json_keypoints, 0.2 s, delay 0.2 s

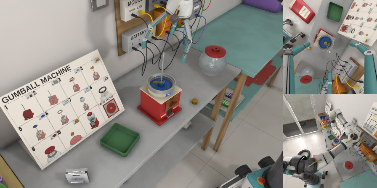R 567 -367 344, 10 -23 -97, 37 -89 25, 156, tips 0 -85 199, 73 42 200, -73 42 200. Base. Camera 910 318 802, -25 -69 -68, -94 34 0
{"arm": {"points": [555.3, -339.4, 460.1, 534.3, -288.2, 322.0, 599.6, -445.6, 365.7], "thumb": [0.0, -84.7, 199.2], "index": [73.0, 42.3, 199.8], "middle": [-72.6, 42.2, 199.6]}, "base": [0.0, 0.0, 0.000]}

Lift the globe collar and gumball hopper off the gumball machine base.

{"arm": {"points": [553.8, -339.1, 431.1, 532.7, -287.7, 293.0, 598.2, -445.5, 336.8], "thumb": [0.0, -84.9, 199.2], "index": [73.3, 42.6, 199.7], "middle": [-72.8, 42.5, 199.5]}, "base": [0.0, 0.1, 0.000]}
